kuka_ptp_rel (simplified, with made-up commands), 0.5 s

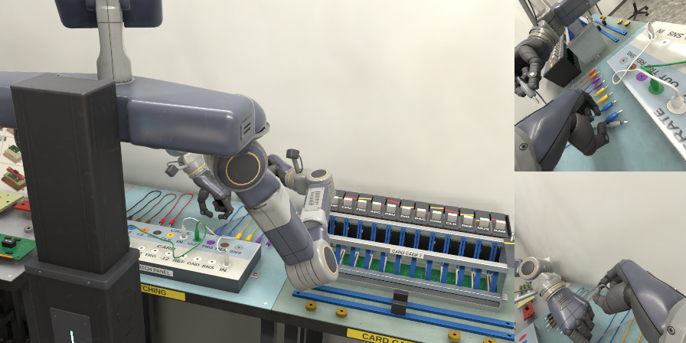R joints 54 34 -61 80 107 -57 -16, 532 -83 166, -11 92 -39, 92 24 30, 0, tips 14 39 123, 16 58 126, 7 46 63, -11 43 56, -22 42 51. L joints 25 80 -109 78 114 -42 -53, 470 -8 43, 0 0 -100, 1 100 0, 5, tips 17 -33 107, 18 -62 108, 6 -43 74, -10 -40 66, -21 -39 60. Torso joints 560. Base. Camera -829 -551 787, 88 28 -39, 31 -95 1

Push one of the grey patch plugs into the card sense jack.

L: PTP_REL {A1 -0.30, A2 -4.77, A3 3.78, A4 -5.42, A5 5.38, A6 -10.52, A7 -20.08}
L: GRIP(5.2)
